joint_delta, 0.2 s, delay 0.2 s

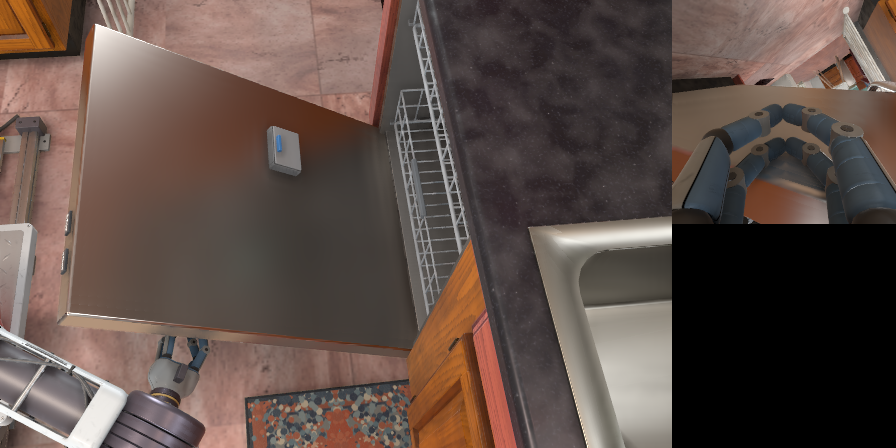R joints 30 84 118 -98 -68 -81, 655 69 387, 24 92 -30, -78 37 50, 0, tips 18 -7 146, 18 6 146, -18 7 146, -18 -5 146. Torso joints 145. Base. Camera 873 -333 1640, 8 44 -89, 99 -10 4

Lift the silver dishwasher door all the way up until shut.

R460393578604425601500t500503499i500497499m500499499r500504498
